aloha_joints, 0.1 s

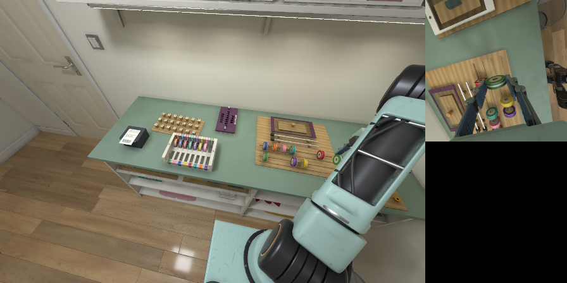R joints 30 51 -17 81 25 46 34, 517 -379 936, 14 -1 -99, -99 1 -14, 51. Torso joints 433. Base. Camera -6 150 1563, 62 13 -78, 20 -98 0
[0.517, 0.888, -0.290, 1.408, 0.438, 0.799, 0.590, 0.37, 0.433, 0.000, 0.000, 0.000]

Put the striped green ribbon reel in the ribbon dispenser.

[0.436, 0.794, -0.288, 1.562, 0.443, 0.729, 0.629, 0.30, 0.432, 0.000, 0.000, 0.000]
